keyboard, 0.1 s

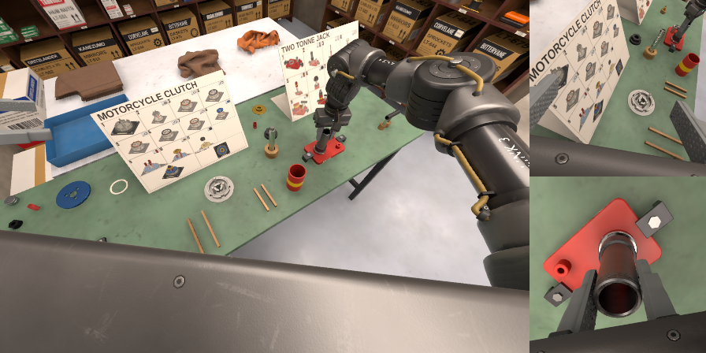R 225 571 512, 0 100 0, -100 0 -9, 36. L -449 278 293, 62 53 58, 71 -5 -70, 110. Base. Camera 670, 0 86 51, 100 0 0

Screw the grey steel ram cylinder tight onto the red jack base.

R> x10
